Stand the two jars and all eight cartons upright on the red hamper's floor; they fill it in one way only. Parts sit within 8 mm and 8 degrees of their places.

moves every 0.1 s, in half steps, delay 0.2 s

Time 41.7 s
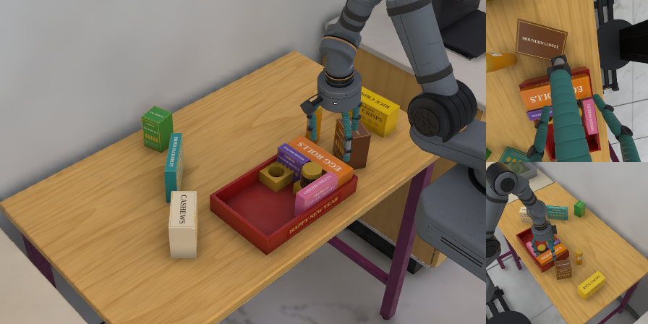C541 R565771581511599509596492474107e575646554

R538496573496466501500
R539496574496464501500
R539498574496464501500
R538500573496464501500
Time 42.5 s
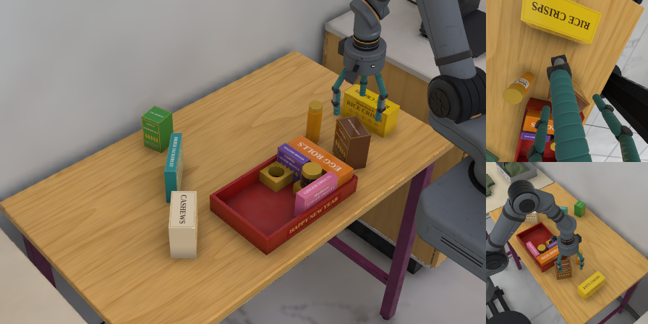C541 R581770613505600504596494528107e594650578

R536514574497464503500
R538518573498466504500
R535518564498470504500
R531518555500474503500
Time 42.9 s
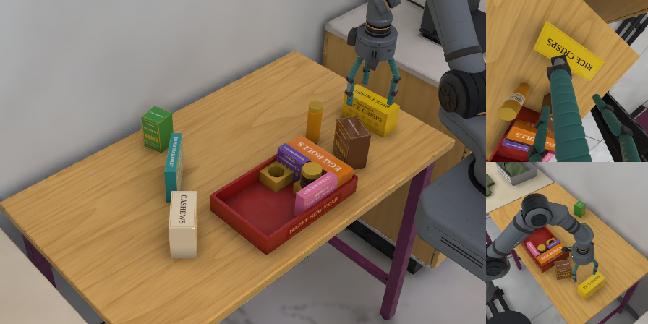C541 R590772630502600501585497553107e602656589

R520520543500478503500
R514522530501484502500
R508514516
R502504506
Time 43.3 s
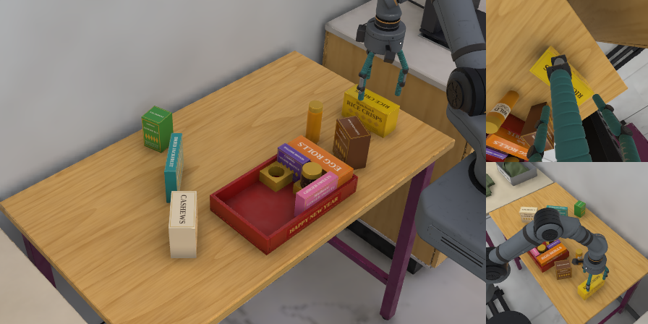C541 R596777642500600499572501569107e608664599

hold
R499500498500500500500
hold
hold
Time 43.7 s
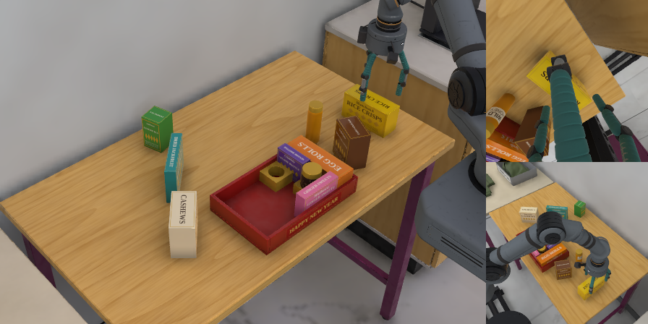C541 R597779644500600500570500572107e609666600

R500510500
R499522498499500498500
R499534498
R499540498500500500495
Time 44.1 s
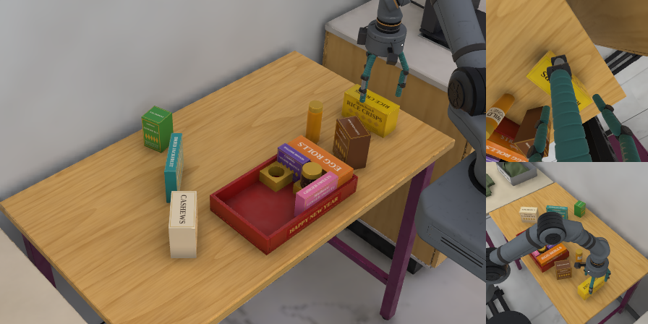C541 R597780644500600500570500572107e609667600

R500532500
R500520500
hold
R500502500
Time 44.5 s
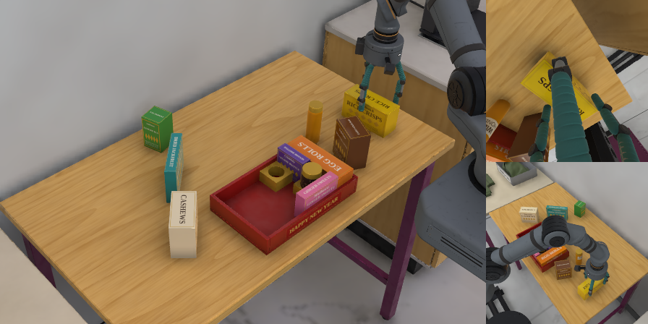C541 R597787644500600499570500572102e608672603

hold
R500500500500500500477
hold
hold
hold
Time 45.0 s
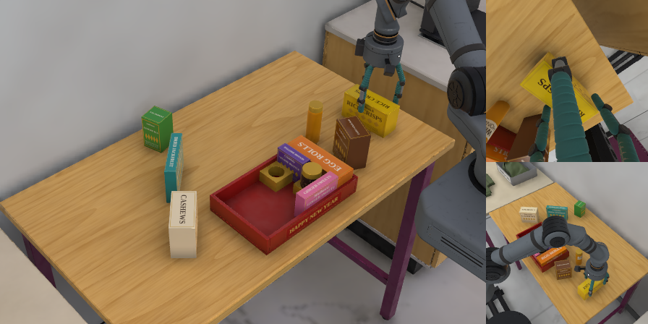C541 R597788644500600500570500572101e608672603

hold
hold
hold
R500500500500500500497
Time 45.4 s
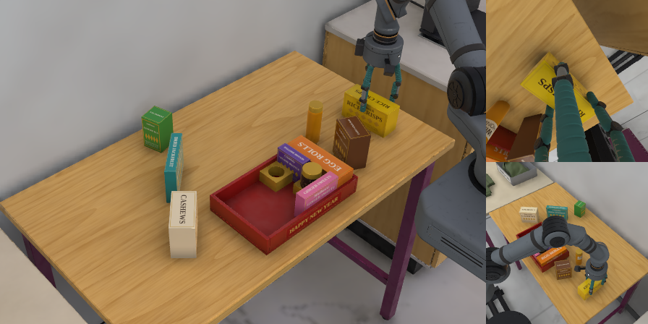C541 R597788644500600499570500572082e608672603

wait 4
R496472495500498500500
R488440489500494500500
R476420478500488500500
R467412470500484500500
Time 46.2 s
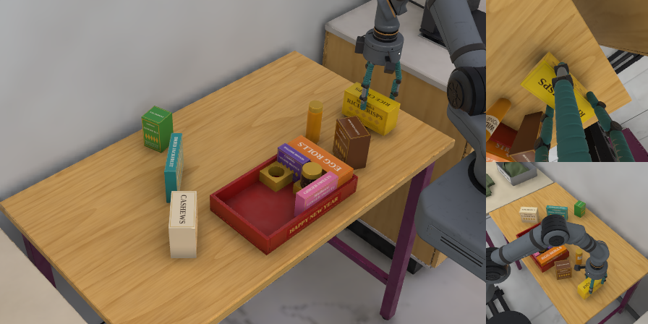C541 R596784643500600499569500572081e608671602

R462412467500482500500
R459414464499482498500
R457416461499480498500
R454420458497478500500
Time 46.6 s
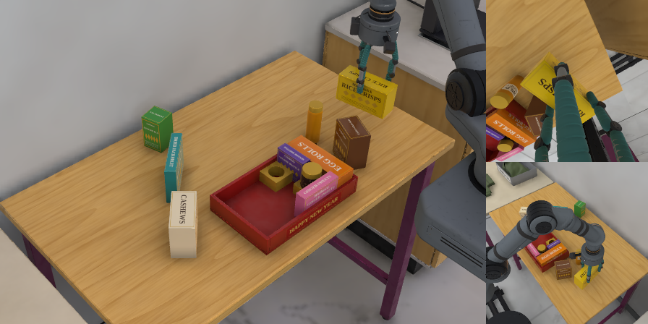C541 R589765637500600500560500580081e606658592

R446440451497474500500
R435464445500470500500
R427488438500466500500
R425502435499464498500
